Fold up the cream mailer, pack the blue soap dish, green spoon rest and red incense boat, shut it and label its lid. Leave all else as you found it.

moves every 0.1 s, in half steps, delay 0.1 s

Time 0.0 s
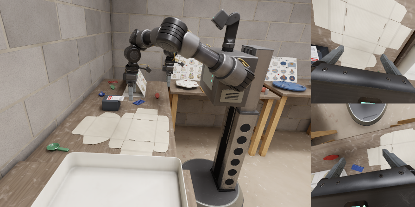C524 R527595551500600500500500400110e522507610 L475591477500600500500500400110e517509434

hold
R500494500 L500494500
R500480500e500480500 L500480500e500482500
R500464500e500464500 L500462500e500464500
R501452499e500454500 L500452500e500452500
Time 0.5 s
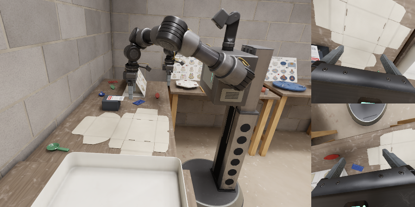C524 R527592551500600500500500400110e522505610 L474588477500600500500500400110e517508434

R503452500e500454500 L501452499e500454500
R500458500e499458499 L500460500e499458499
R499476501e496472498 L500474500e499472499
L500492500
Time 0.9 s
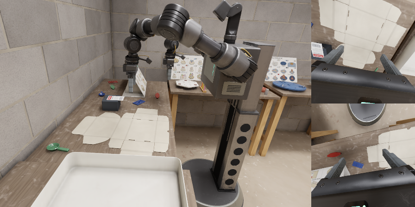C524 R527583551500600500500500400110e522496610 L475579477500600500500500400110e517499434

hold
hold
hold
hold
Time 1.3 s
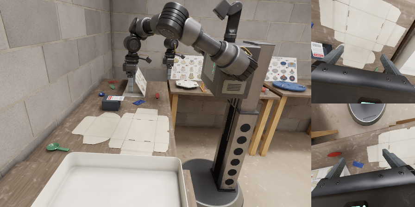C524 R527583551500600500500500400110e522495610 L474579477500600500500500400110e517497434

hold
B500500503
B500500510
B500500518
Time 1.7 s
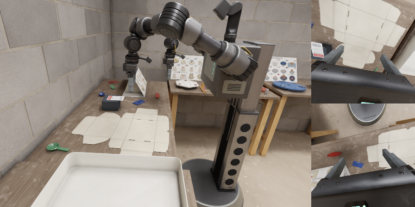C524 R527583551500600500500500400110e522495610 L475579477500600500500500400110e517497434

B500500525
R502498496 L502500496 B500500531
B500500538
B500500544
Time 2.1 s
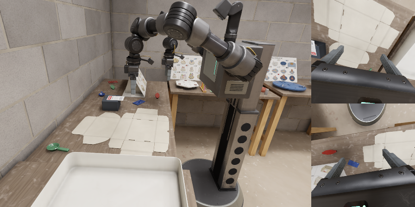C524 R525582544500600500508500400110e516495603 L478579466500600500508500400110e523497427

B500500551
B500500557
R500500497 L502500496 B500500562
B500500567
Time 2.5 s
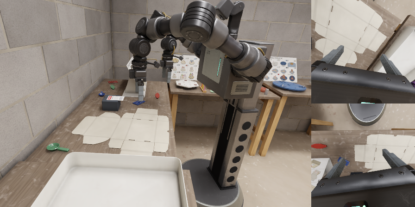C524 R522582529500600500523500403110e505495588 L488579445500600500523500403110e537497414

B500500571
B500500575
B500500579
B500500581
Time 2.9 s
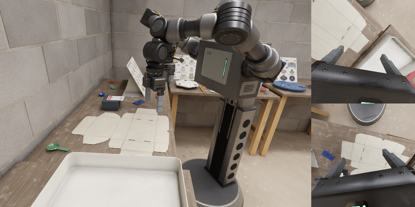C524 R521583509500600500543500410110e492495563 L506579419500600500543500410110e560497400

B500500584
B500500586
B500500587
B500500589
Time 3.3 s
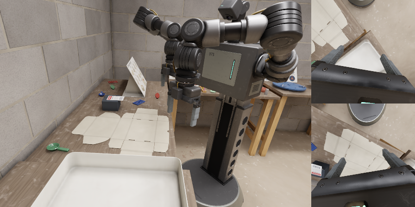C524 R526583485500600500564500423110e485495531 L533579395500600500564500423110e589497389

B500500588
B500500588
B500500586
B500500584
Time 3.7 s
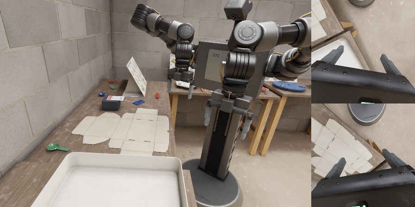C524 R537583463500600500581500441110e486495497 L567579377500600500581500441110e623497386

B500500583
B500500580
B500500577
B500500572
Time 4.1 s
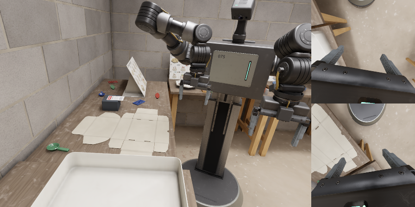C524 R552583445500600500593500462110e494495466 L601579369500600500593500462110e654497391

B500500567
B500500562
B500500556
B500500552
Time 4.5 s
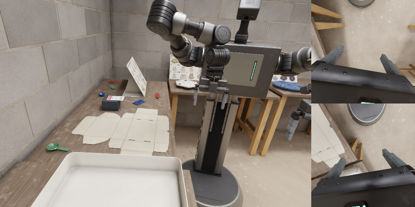C524 R567583434500600500598500481110e507495442 L630579369500600500598500481110e678497401

B500500546
R499500501 L499500501 B500500540
B500500533
B500500526
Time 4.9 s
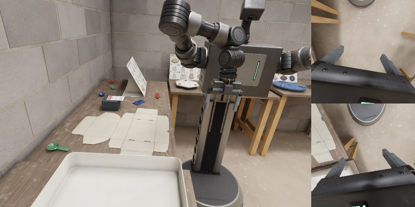C524 R578583428500600500600500494110e518495428 L649579371500600500600500493110e693497410

L497498500 B500500518
B500500511
R497500500 L497500500 B501500504
L497500500 B509500501
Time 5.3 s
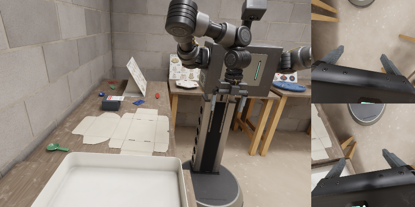C524 R582583427500600500600500498110e523495422 L655579373500600500600500498110e699497415

B523500499
B538500499
B551500499
B558500499
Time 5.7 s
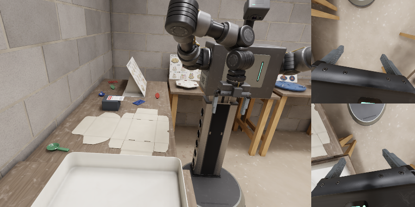C524 R581582417500600499600500498110e523495414 L655578363500600499600500498110e699497406

B560500499
R500498503 B556500499
B548500499
B537500500
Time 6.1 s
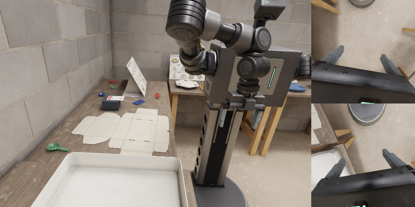C524 R581583391500600500600500498110e522495390 L654579337500600500600500498110e698497382

B522500500
B508500499
B500500494
B499500488
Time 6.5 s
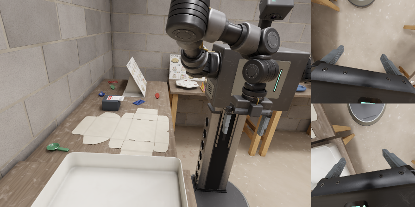C524 R580583383500600500600500498110e522495380 L653579329500600501600500498110e698497371

B500500481
B500500474
L497504494 B500500467
R499500501 B500500460
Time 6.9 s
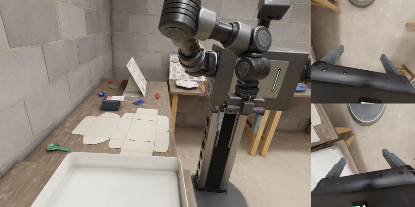C524 R575583386500600500600500492110e517495385 L645579328500600500600500492110e693497368

B500500455
B499500448
R497500500 L497500500 B499500444
B500500437
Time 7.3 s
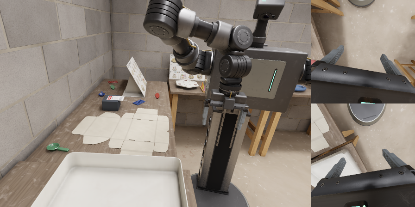C524 R564582393500600500598500478110e507495398 L624579326500600500598500478110e678497359

R499500501 B501500432
B500500428
L499498501 B500500426
L500498503 B500500421
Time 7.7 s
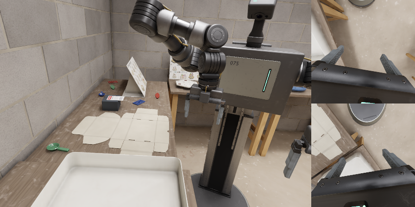C524 R548583405500600500591500459110e494495421 L594579327500600500591500459110e655497349

B500500419
B500500417
B500500414
B500500412
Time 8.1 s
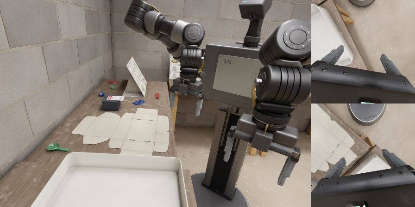C524 R534582424500600500579500439110e485495451 L560579337500600500579500439110e625497344

R500500503 B500500413
B500500413
B500500412
B500500413
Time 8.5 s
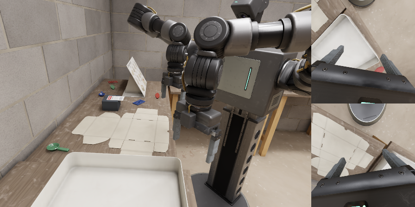C524 R524583447500600500561500421110e483495486 L527579356500600500561500421110e591497346

B500500415
B500500415
B500500418
B500500422
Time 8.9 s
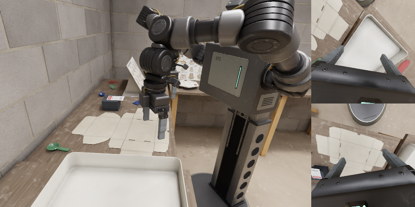C524 R520583470500600500539500408110e490495518 L501579381500600500539500408110e560497357

B500500425
B500500430
B500500434
B500500439
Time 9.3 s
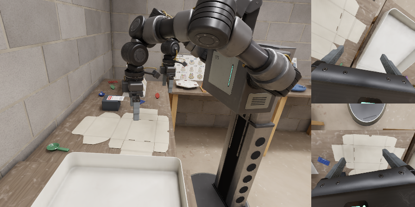C524 R522583491500600500519500402110e503495545 L484579408500600500519500402110e536497372

B500500444
B500500450
R500500497 B500500456
L500500497 B500500462
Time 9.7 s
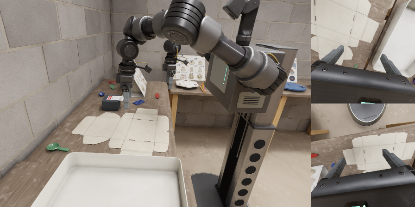C524 R526583506500600500503500400110e517495563 L475579430500600500503500400110e520497386

B500500469
L502500496 B500500475
B500500482
R500500497 L502498496 B500500489
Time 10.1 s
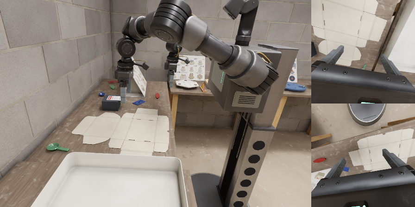C524 R529583513500600500495500400110e525495572 L472579442500600500494500400110e512497396

hold
hold
R497502500500506500460 L499502499500506500460
R476512506500534500460e506490500 L494512497500534500460e503494506
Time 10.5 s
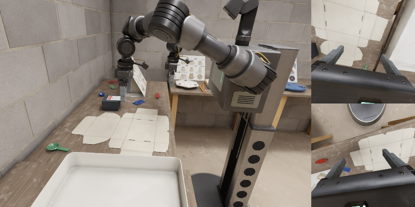C524 R529583514500600500493500400110e527495573 L472579444500600500493500400110e511497398

R451522515500566500460e503500506 L490526495500566500460e501496507
R438528518500584500460e494516508 L488532492500584500460e500500506
R437530519500586500460 L486534491500586500460e497504506
R435530518500586500460 L485532492500586500460e497504508
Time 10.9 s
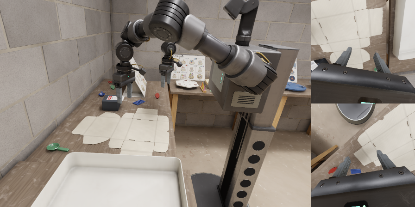C524 R520587517500600500449500414072e527496574 L470584442500600500449500414059e511497399

R438530518501586501460 L488532492500586500460e497504508
R440530520501586501460 L489532494500586500463e494512505
R441528518500586503464 L486532494500586500500e487528498
R440528517500586503500e490524501 L485532492500586500500e486532496
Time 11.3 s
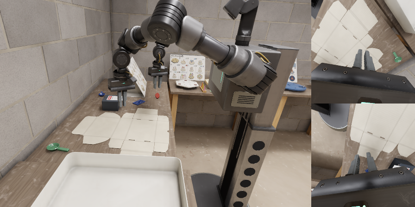C524 R507593521501600500409501459014e524502575 L467591441500600500409500459001e510498400

R437530517500586500500e490512492 L486532491500586500500e488528495
R437530517500586500500e488516489 L486532491501588501500e490524498
R438528518501584501500 L488532492501586501500e490524498
R440528517500586503500 L488532492500586500500e490530498
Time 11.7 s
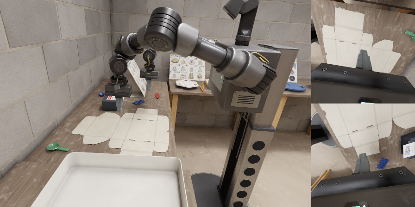C524 R494600524501600500402501519000e522506574 L464597439500600500402500519000e508504400

R437528517500586503500 L486532494500586500500e489532499
R438530518500586500500 L486534494500586500500e490530498
R438530518500586500500 L486532491500588500500e493522501
R440530517501586501500 L486532491499588501500e493526501
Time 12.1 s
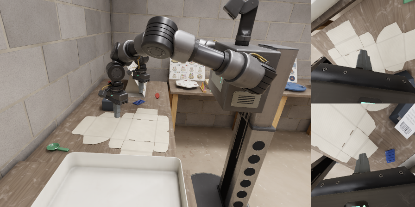C524 R481606528501600500431501572000e518514572 L461604438501600500430500572000e505510400

R440528517501584501500 L488532492501584501500e492528500
R441528515501580501500 L489532494501580501500e492528500
R445526514501574501500e486522470 L489528494500574500500e494524500
R460520509501556501500e490512474 L493520495500558500500e496520501
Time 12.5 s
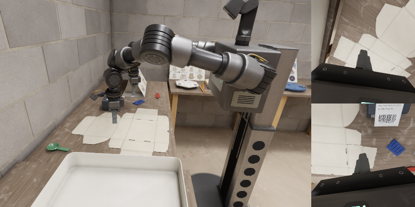C524 R469612531501600500483500599000e515522568 L459611436500600500482500598000e504516400

R474510507500536503500 L494512497500538500500e497514500
R487504504499518501500 L497506497500520500500
hold
hold
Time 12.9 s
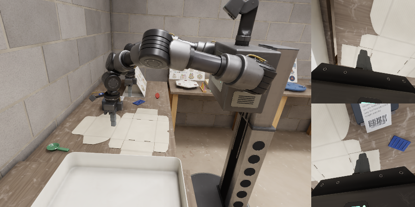C524 R464614533500600500507500600000e513524564 L457613436501600500507500600000e503519401

R500500500501500501500
hold
hold
R503540497 L503540500
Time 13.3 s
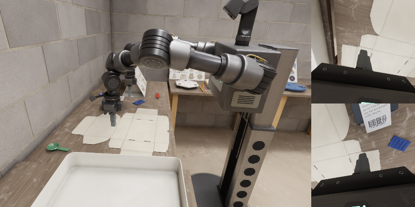C524 R464614533500600500507500600000e513525564 L457613436501600500506500600000e503519401

R504582496 L503582497
R504608496 L504608496500500500500
R502602496 L502604496e492580500
R504590496 L504590496e493572498
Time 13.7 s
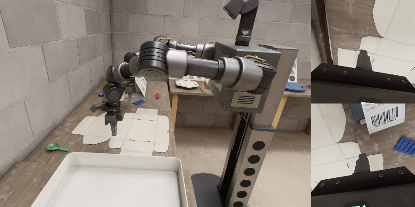C524 R464630532500600500507500600000e512533563 L458629435500600500506500600000e501528401

R506570497 L504570496
R504548499 L503546497
R500530500 L503530500
R500518500 L500518503
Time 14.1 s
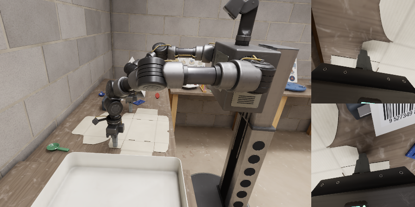C524 R465643532500600500507500600000e511544560 L459642434500600500506500600000e500540402

R500512500 L500514500
R501510499 L499510499
R501514499 L499514499
hold
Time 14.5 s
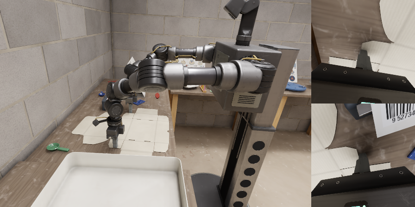C524 R465644532499600500507500600000e511546560 L459644435500600500506500600000e500542402

hold
R498508489 L499510501
R495502480 L496508504
R494502478
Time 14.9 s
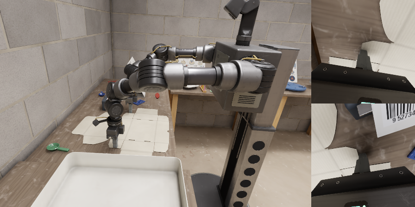C524 R465644531499600501507500600000e511546559 L459644435500600500506500600000e500542402

R495500483
hold
R497496484 L498508504
R497490484
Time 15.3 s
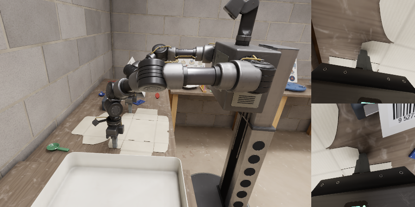C524 R465644530500600502507498600000e511546557 L458644435500600499506501600000e500542403

R497484484
R497478481
R497472479
R498466477 L501508507
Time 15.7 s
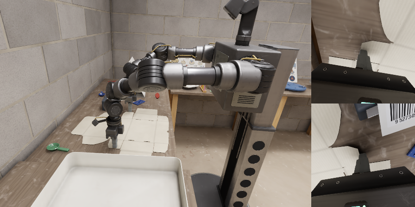C524 R464641530500600502507498600000e511544557 L458644434500600499506501600000e500542403

R499464472
R498464464
R496468457
R496478445
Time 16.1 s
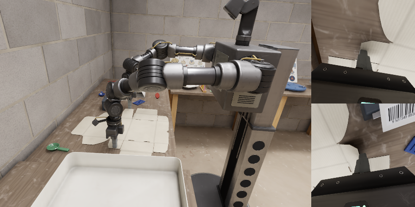C524 R464633526500600502507498600000e510539556 L458644435500600499506501600000e500542403

R495490435
R494506419492498500500
R494518419490498498500 L499506501
R494526427487500501500 L499498501
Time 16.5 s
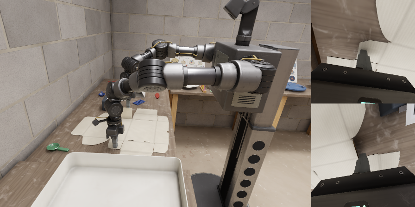C524 R463631513500600499506501600000e509538549 L458644435500600500506500600000e500542403

R496536439486500502500 L499492496
R497546455487500501500 L496490469
R497546470490500501500 L496492442
R498540483 L498504448
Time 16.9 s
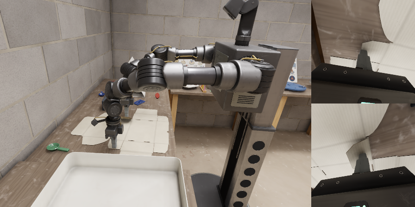C524 R462639502500599490506510599000e509544542 L458642431500600500506500600000e501541401

R500528492497500500500 L500512476
R500514497 L500512503e501516501
L502508517e498520507
L502506526
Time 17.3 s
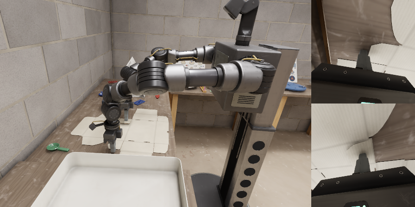C524 R462643500499599488506512599000e509549541 L458644427500600500506500600000e501542396

L500504527
L499502525
R500510500 L500500521
L500500518
